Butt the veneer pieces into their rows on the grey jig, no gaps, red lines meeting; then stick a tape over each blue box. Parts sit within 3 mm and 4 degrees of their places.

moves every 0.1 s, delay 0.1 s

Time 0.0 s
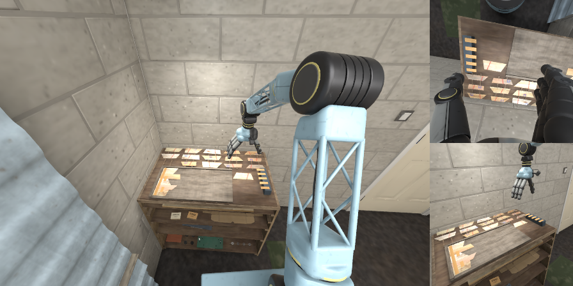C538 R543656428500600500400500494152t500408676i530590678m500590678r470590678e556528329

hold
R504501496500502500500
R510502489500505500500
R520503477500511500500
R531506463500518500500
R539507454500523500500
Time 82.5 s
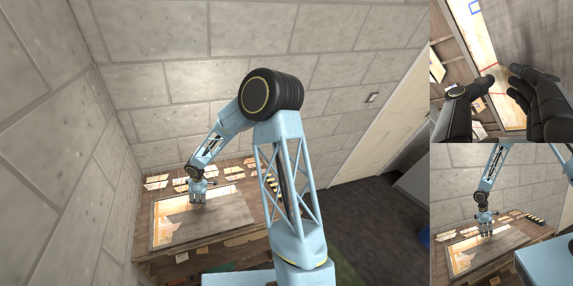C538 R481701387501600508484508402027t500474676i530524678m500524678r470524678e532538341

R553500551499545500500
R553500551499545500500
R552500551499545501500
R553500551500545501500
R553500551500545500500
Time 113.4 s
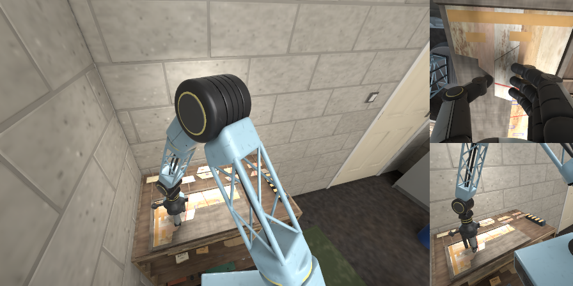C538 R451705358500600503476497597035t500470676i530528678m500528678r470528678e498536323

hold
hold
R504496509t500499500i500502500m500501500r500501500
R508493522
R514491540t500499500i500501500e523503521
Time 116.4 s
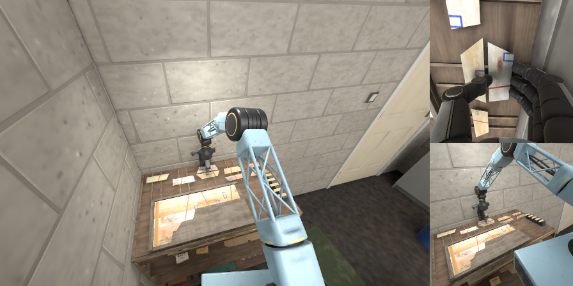C538 R484711453500600500475500597037t500469676i530529678m500529678r470529678e525573369

R501502500e501502502
Re500500500
hold
R500500500
hold
Rt500503500i500496500m500497500r500497500
Rt500505500i500495500m500496500r500496500
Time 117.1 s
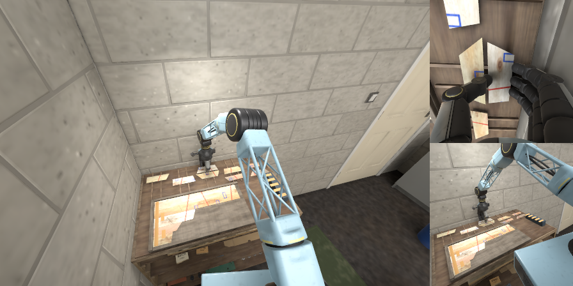C538 R484712453499600500475500597037t500469676i530529678m500529678r470529678e526574369

Rt500505500i500495500m500496500r500496500
Rt500505500i500495500m500496500r500496500
Rt500501500i500499500m500501500r500501500
Rt500504499i500498499m500499500r500499500
Rt500505498
hold
R500497500r500498499
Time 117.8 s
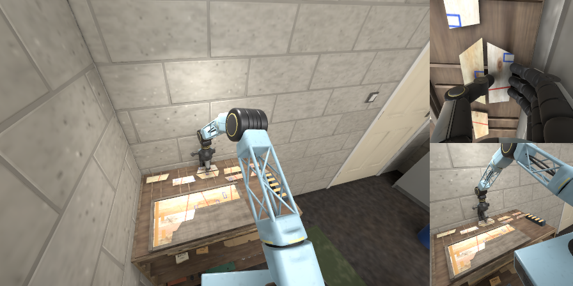C538 R484712453499600500475500597029t500473676i530525678m500526678r470526678e526574369

R500492500i500497499m500498499
R500485498
R500477495
R501475484
R502479468501500500500
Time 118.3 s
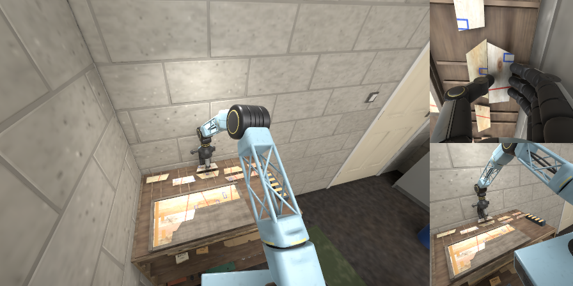C538 R484704451499600500475500597029t500473676i530525678m500526678r470526678e526570367

R502488452
R502494440501500500500
R503499435501500500500e502462470
R504499433501499500500e502465469
R504500434501499500500e499468469
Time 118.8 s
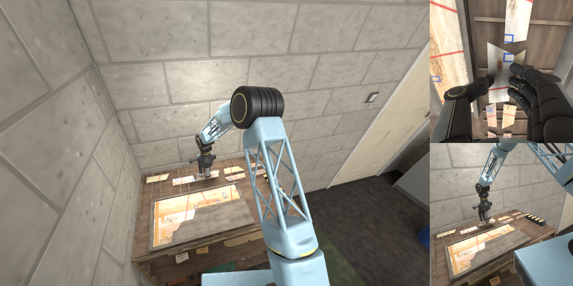C538 R485700423499600503475497597029t500473676i530525678m500526678r470526678e528551353

R503501434501499500500
R503503433
R504507433501500500500
R503512435501500500500
R502514437501499500500
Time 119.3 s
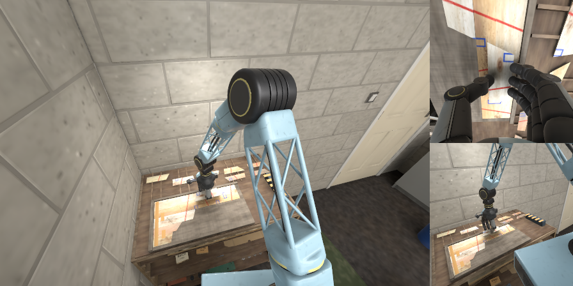C538 R487702388498600507474493596029t500473676i530525678m500526678r470526678e524536337

R503513448
R502509463
R501505480500500500500
R501503492
R500501498499500500500
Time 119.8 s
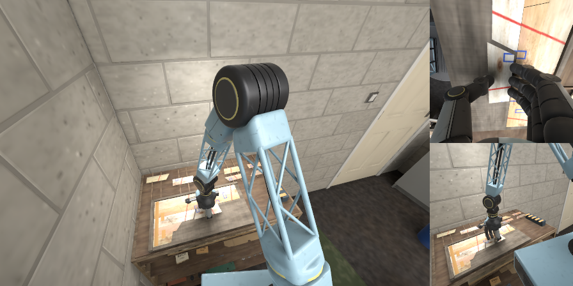C538 R488707368498600508473491596029t500473676i530525678m500526678r470526678e516531328

hold
hold
R498504503500501500500
R496507506500502500500
R496506505
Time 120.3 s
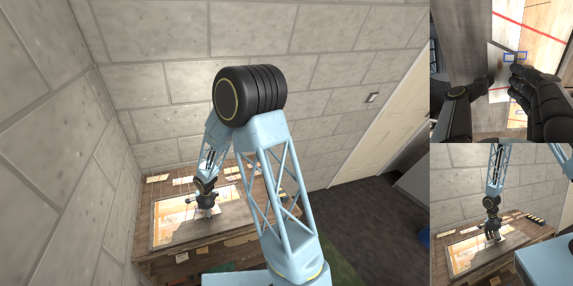C538 R487709369498600507474492596029t500473676i530525678m500526678r470526678e516532329

R497502502
R499500500
hold
hold
hold
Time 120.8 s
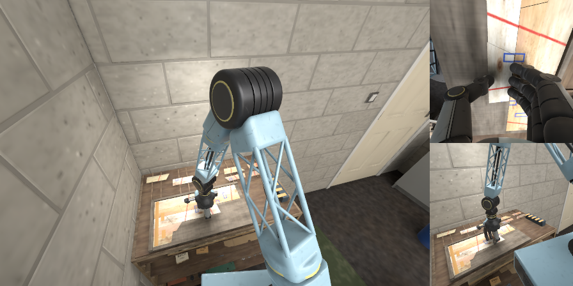C538 R486710370498600507475492597029t500473676i530525678m500526678r470526678e514534330

Rt500504499
Rt500501500i500499500m500500499r500499500
Rt500498500i500502500m500502500r500501500
Rt500497500r500502500
Ri500503500
Ri500501500
hold
R500499500t500499500
R499499501t500499500
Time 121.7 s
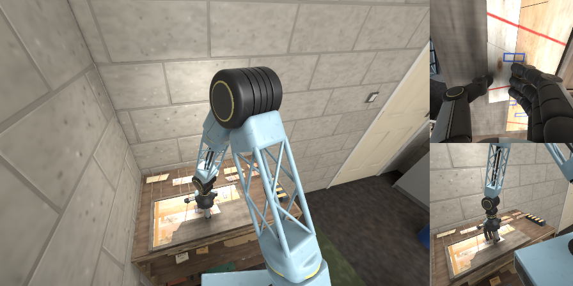C538 R486710370498600507475492597033t500470676i530528678m500527678r470528678e514534330

R499499504
R498500505
R498500503
R499500501
Rt500501500
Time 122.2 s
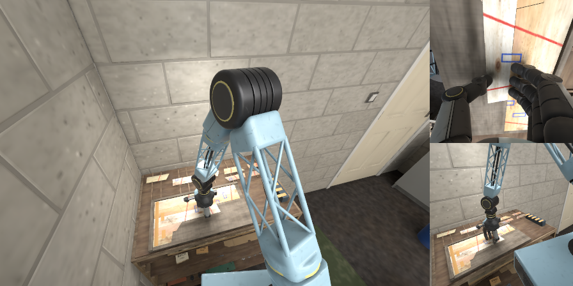C538 R486709371498600507475492597035t500469676i530528678m500527678r470528678e514534331

R500500499
R501500496
R499495491
R495487485
R494485485
R496491492
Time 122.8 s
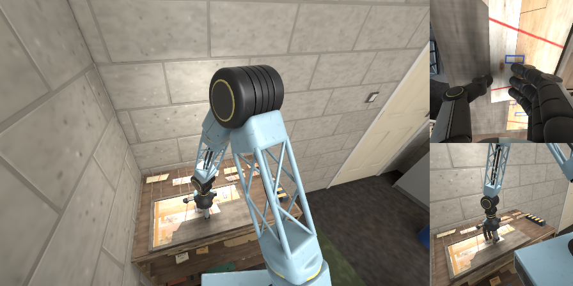C538 R485707368498600507475492597034t500470676i530528678m500527678r470528678e514532327

hold
hold
hold
R495496508t500499500i500502500m500502500r500502500
R488493520
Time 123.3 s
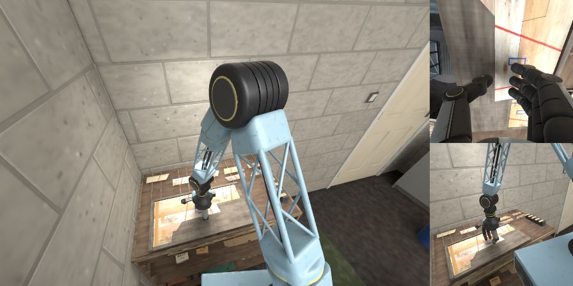C538 R484705366498600507475492597034t500470676i530528678m500527678r470528678e514530325

R477491537499500500500
R469492550498499500500t500499500
R463495560497499500500
R461499563498500500500e494530536
R461502563498500500500
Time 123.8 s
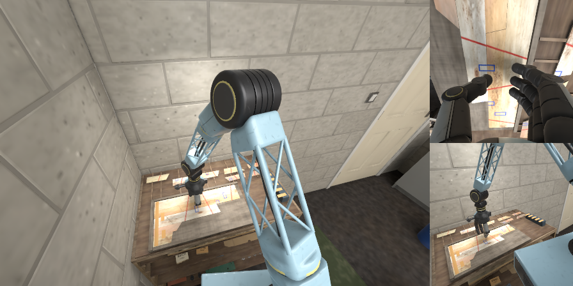C538 R471701386499600505474495597037t500469676i530529678m500529678r470529678e514536334

R461505562498500500500
R462508561499500500500
R464510556499500500500
R473509542
R483507527
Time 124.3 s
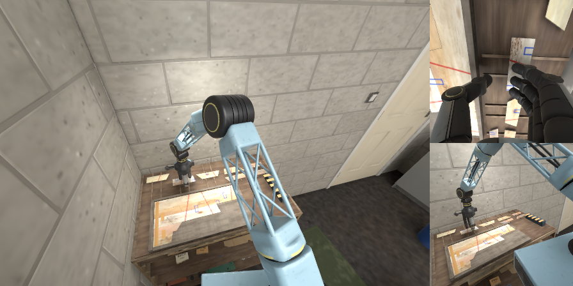C538 R451704418500600500475500597037t500469676i530530678m500529678r470530678e507558353

R492502512
hold
R500500500
hold
R500501500
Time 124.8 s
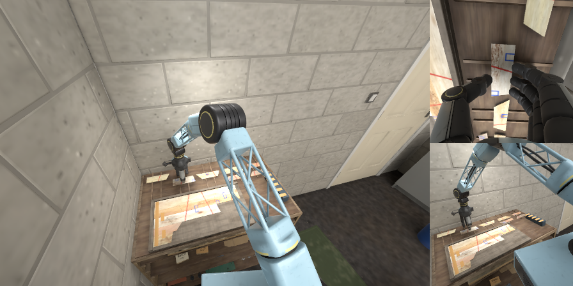C538 R447706425500600500475500597037t500469676i530530678m500529678r470530678e504564356

R500507502
R500513503500501500500
R499515503
R500511501
R500505500
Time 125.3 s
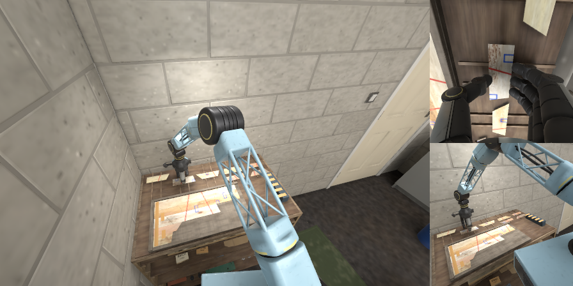C538 R446710426500600500476500597037t500469676i530530678m500529678r470530678e503567358

R501502500
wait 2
R500500500
hold
Rt500502500i500498500m500499500r500499500
Rt500505500i500495500m500496500r500496500
Ri500495500
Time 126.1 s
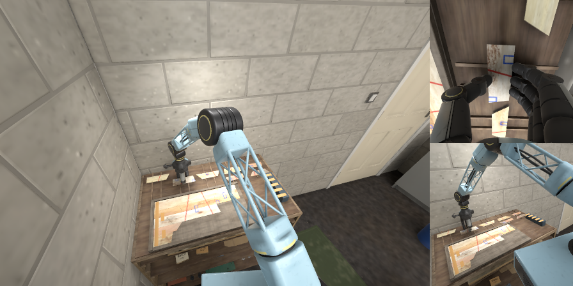C538 R446712426500600500476500597037t500469676i530529678m500529678r470530678e503568358

Rt500505500i500495500m500496500r500496500
Rt500504500i500496500m500496500r500496500
Rt500502499i500499499m500500501r500500501
Rt500504499i500497499m500499500r500499500
Rt500505498
Rm500498499r500498499
R500495500
R501489499
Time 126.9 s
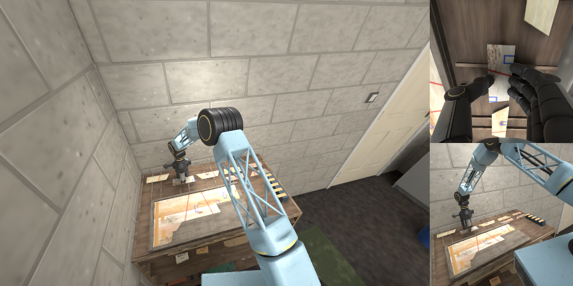C538 R446712427500600500476499597029t500473676i530525678m500525678r470526678e503568358

R503480498500502500500
R506475496500507500500
R517477490499519500500
R529483483499532500500
R540491477498543500500
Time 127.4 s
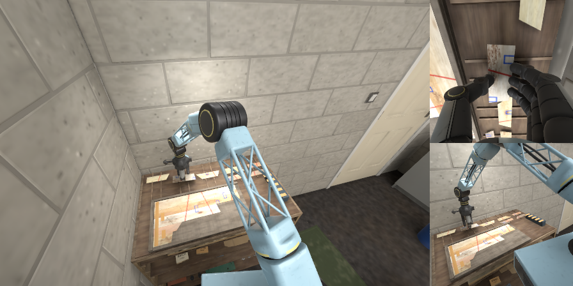C538 R450703424499600500488500599029t500473676i530525678m500526678r470526678e505560354

R546496473498549500500
R548500471498552500500
R549500471498553500500
R549500471498553500500
R549500471499553500500e508479480
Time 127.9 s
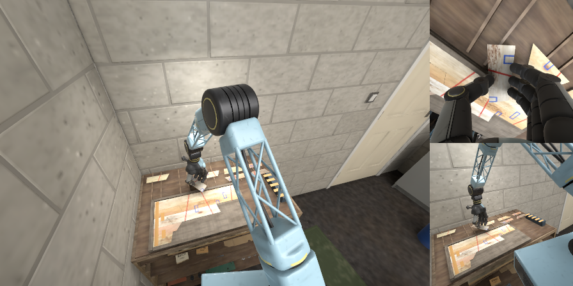C538 R473700411498600499569503572029t500473676i530525678m500526678r470526678e508545342

R549500471499553500500e509480480
R549499471499553501500
R548500471500552501500
R548501471500552500500
R548506471500552500500
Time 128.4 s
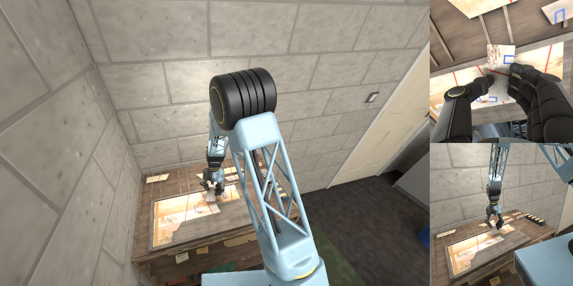C538 R498700395495600502598506483029t500473676i530525678m500526678r470526678e513535331

R548510471500552501500
R547513472500551501500
R544514474500547500500
R533512480500535499500
R521508487500523499500
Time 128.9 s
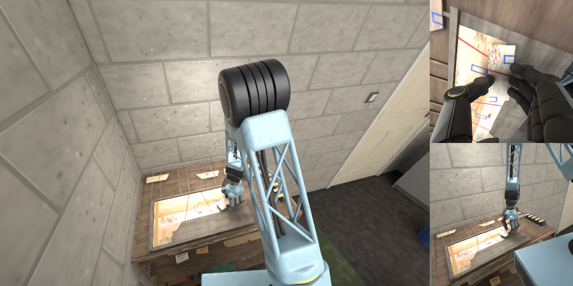C538 R523705381496600507545508411029t500473676i530525678m500526678r470526678e517531328

R510504494500511499500
hold
hold
hold
R494501500
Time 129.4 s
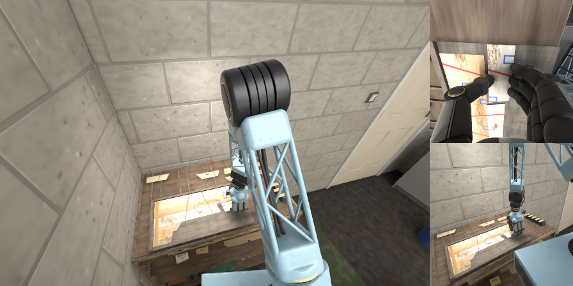C538 R529708377499600507524508403029t500473676i530525678m500526678r470526678e518532329

R489503501500499501500
R487504501
R490504501500500500500
R493503500
R495502500
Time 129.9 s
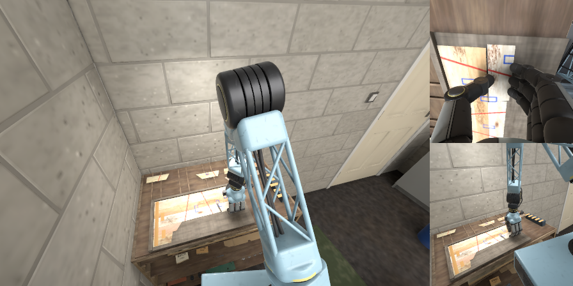C538 R524709377498600507525508404029t500473676i530525678m500526678r470526678e515533330

hold
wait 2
Ri500497499m500499499r500499499
Rt500501499i500499499m500500499r500500499
Rt500498500i500502500m500502500r500501500
Rt500497500r500502500
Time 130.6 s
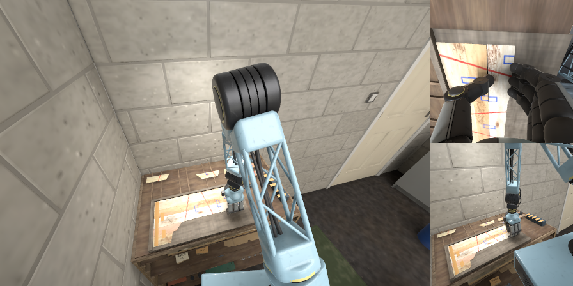C538 R523710377498600507525508404029t500473676i530525678m500526678r470526677e514534330

Ri500503500
Ri500502500
Ri500501500
R500499500
R499499501
R498499503
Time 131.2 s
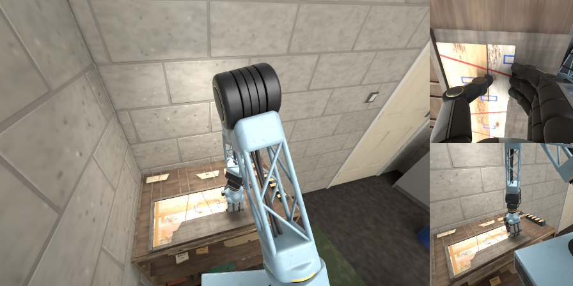C538 R523710377498600507525508403033t500470676i530528678m500527678r470528678e514534330

R497500504
R498500503
R499500502
hold
R500500499
R501499496
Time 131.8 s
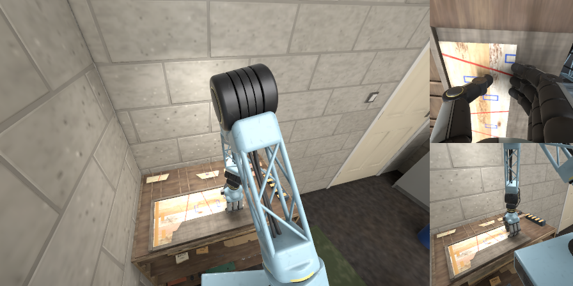C538 R522709379498600507525507403035t500470676i530528678m500528678r470529678e513534330

R502495494
R502487493
R501486494
R500491497
hold
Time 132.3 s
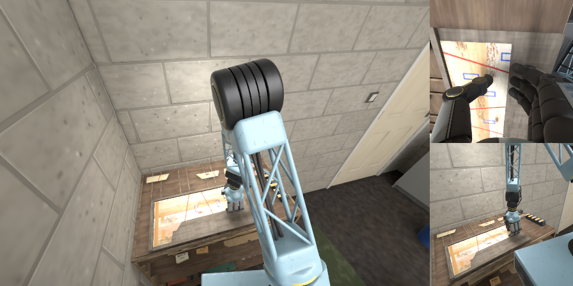C538 R523705376498600508525508404034t500470676i530528678m500528678r470528678e513531326

hold
hold
R502497500500493500500
R502494501500484500500
R503492502499471500500
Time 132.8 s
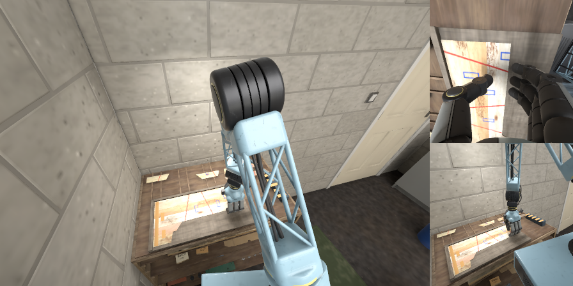C538 R523705376498600507529508404034t500470676i530528678m500528678r470528678e514530325

R504493502498459499500
R505496503498452499500
R505499502498450499500e524499508
R505500502499449498500e522500508
R504500503499449498500
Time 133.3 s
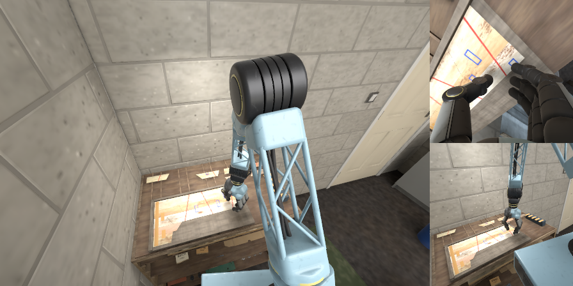C538 R525702377496600502585504448034t500470676i530528678m500528678r470528678e524528326

R504500503500449498500
R504500502500449498500
R505499502501449498500
R504499502501449498500
R504500502501449498500
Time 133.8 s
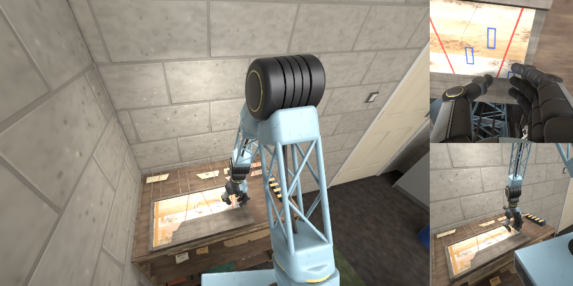C538 R527702378500600500592500539034t500470676i530528678m500528678r470528678e532528329

R505500502501449498500
R505500501502449499500
R505500501502449500500
R505500502502449500500
R505500502502450500500
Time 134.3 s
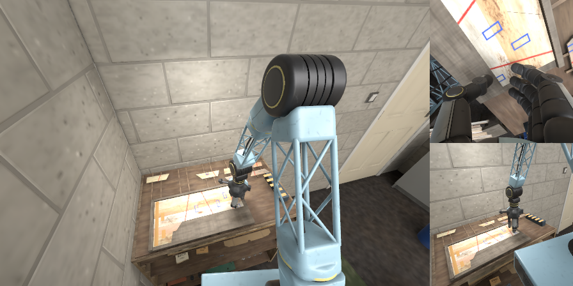C538 R530702379501600504523496597034t500470676i530528678m500528678r470528678e542528330

R505500502502452501500e538502503
R505500502502454502500
R505500502502456502500
R504500502502458502500
R504500502501459502500
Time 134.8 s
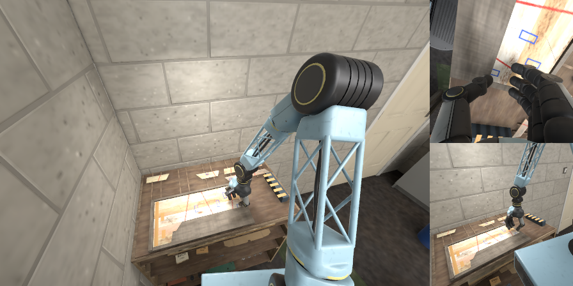C538 R532702380495600507440492580034t500470676i530528678m500528678r470528678e560529331

R505501502501460502500
R505503502501460502500
R504505502500457502500
R504507503500455503500
R504507503500463503500e545526509
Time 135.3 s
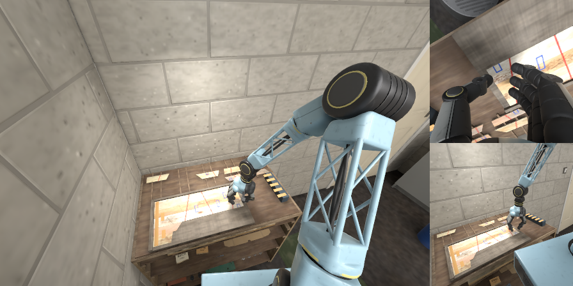C538 R534703381489599502402489516034t500470676i530528678m500528678r470528678e582536334

R503505502500474502500e531520506
R500502500500486501500e515511504
R500501500500495500500
hold
hold
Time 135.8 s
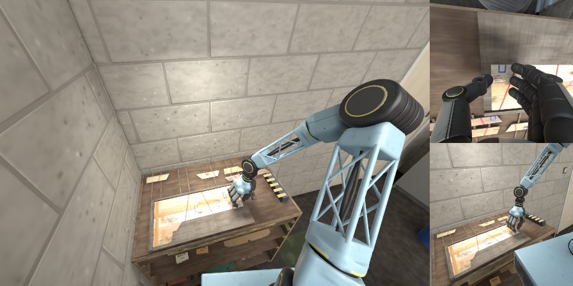C538 R535705382486599497404486475034t500470676i530528678m500528678r470528678e596545337

R498506499
R496511498
R496511498
R499506499
R498502499
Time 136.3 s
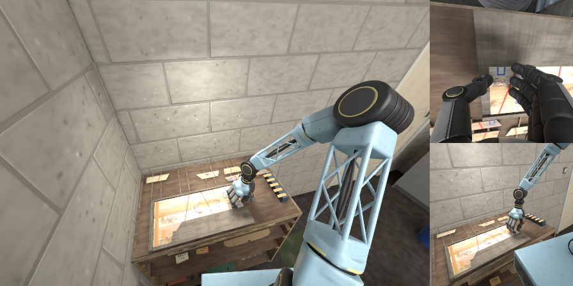C538 R534709381487599496404486475034t500470676i530528678m500528678r470528678e594546339

R496500499
R496499500
R497499500
hold
R500500500
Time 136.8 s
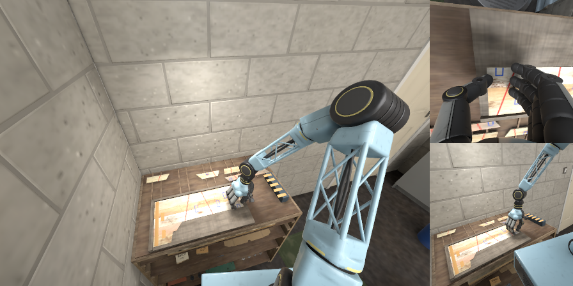C538 R532709381487599497404486475034t500470676i530528678m500528678r470528678e593546340

R502499500
R503497500
R503490501
R503484501
R503487500
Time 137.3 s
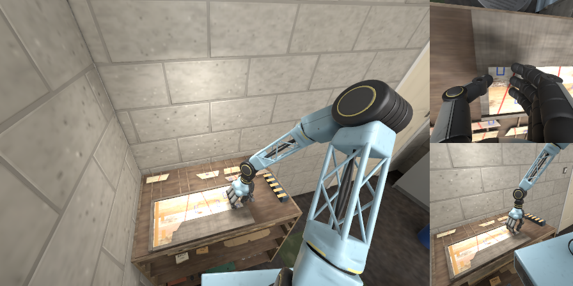C538 R533707381487599497404486475034t500470676i530528678m500528678r470528678e594545339

hold
hold
hold
R505495507500506500500t500502500i500498500m500498500r500499500
R511490517500512499500t500505500i500495500m500495500r500496500
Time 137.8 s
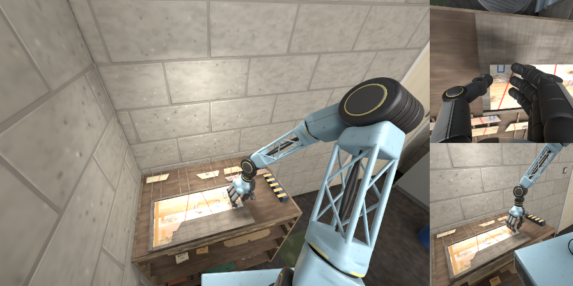C538 R534704381487599497404486475034t500470676i530528678m500528678r470528678e595544336

R521485531500522498500i500495500m500495500
R529483542500531497500t500505500i500495500m500495500r500496500
R533487550500536497500r500496500e495499501
R535494553499537496500t500502499r500499500
R536499554499538496500t500501500
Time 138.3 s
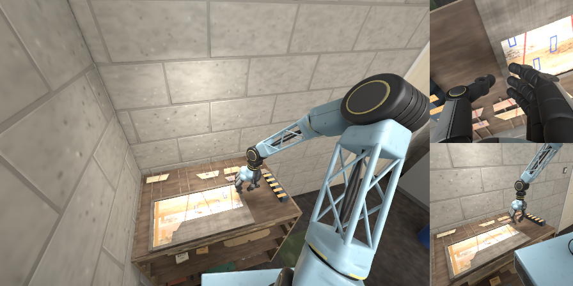C538 R546697399490599502402490518023t500476676i530522678m500522678r470523678e594541334

R536500554499538496500
R536501554498538497500r500498500
R536502554498538497500
R535504553498537497500
R532505549498535497500
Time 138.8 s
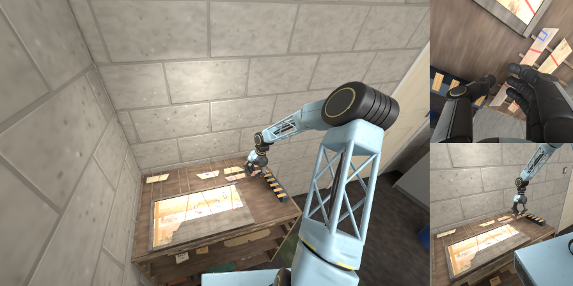C538 R565697427497600502437496577021t500477676i530521678m500521678r470522678e589549345

R524506537499526498500
R516506523500517498500
R507503510500508499500e500508506
Re502503502
hold
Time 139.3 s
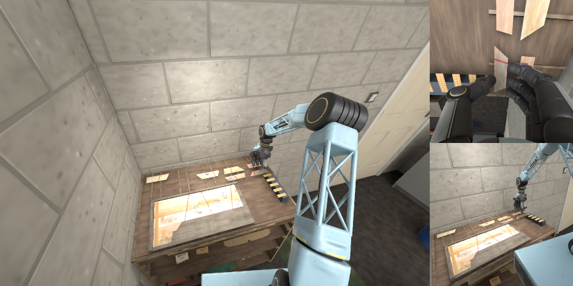C538 R576699444500600500474500597021t500477676i530521678m500521678r470521678e586558354

R500500500
R500502500
R500511500
R500520500501499499500
R499524500
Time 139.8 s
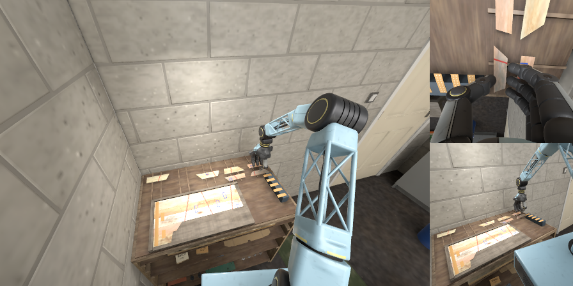C538 R576701444500600500474500596021t500477676i530521678m500521678r470521678e586559355

R500522500
R501517499
R500511500
R499505500
R500502500
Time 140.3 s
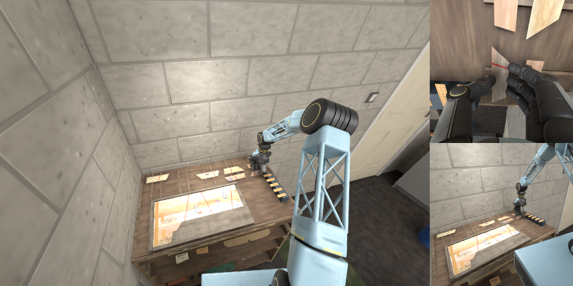C538 R576711444500600500473500596021t500477676i530521678m500521678r470521678e586564359

hold
hold
hold
Rt500501500i500498500m500498500r500499500
Rt500504500i500495500m500495500r500496500
Ri500495500m500495500
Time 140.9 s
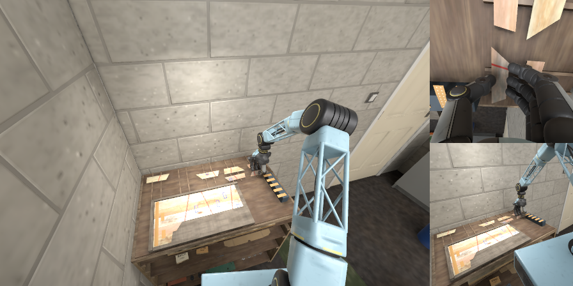C538 R576712444501600501473499596021t500477676i530521678m500521678r470521678e586565359

Rt500504500i500495500m500495500r500496500
Rt500504500i500496500m500496500r500496500
Rt500501499i500499499m500499499r500501500
R500501500t500504499i500498499m500498499r500499500
Rt500505498i500497499m500497499
R500499500m500497499r500499499
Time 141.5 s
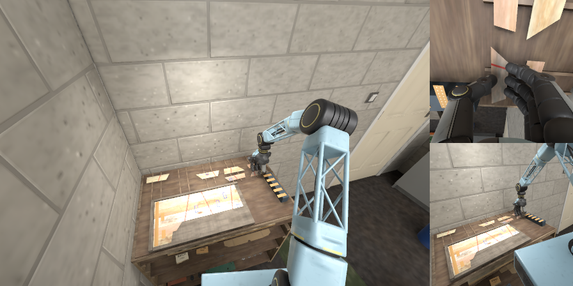C538 R576712444501600501473500596014t500479676i530517678m500517678r470517678e586565359

R500495500
R500489500
R500480499
R499473499
R497472498
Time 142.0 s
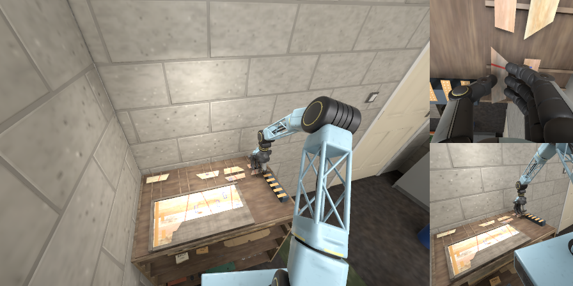C538 R576706444501600501473499596014t500479676i530517679m500517678r470517677e586562357

R494476495
R482485484e495483488
R469493473501501501500
R457498463
R450499458501500500500
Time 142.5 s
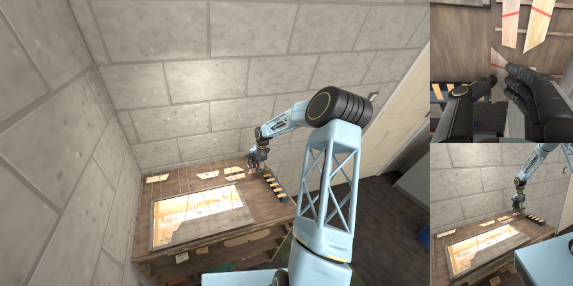C538 R567698436500600502474498596014t500479676i530517679m500517678r470517677e583552351

R447500456501500500500
R447500455501500501500
R449499455501500501500
R449499455
R447499455501500500500
